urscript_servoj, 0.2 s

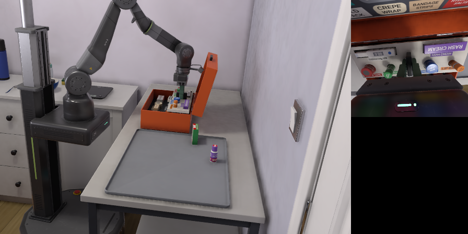R joints -30 36 85 0 58 25, 521 195 958, 0 0 -100, 10 -100 0, 13. Torso joints 457. Camera 800 -1412 1511, -17 91 -38, 98 21 6
servoj([-0.5289, 0.6326, 1.4891, 0.0010, 1.0165, 0.4286])
rq_move(224)
set_torso([0.457])

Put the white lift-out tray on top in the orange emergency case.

servoj([-0.5294, 0.6420, 1.4903, 0.0005, 1.0048, 0.4293])
rq_move(236)
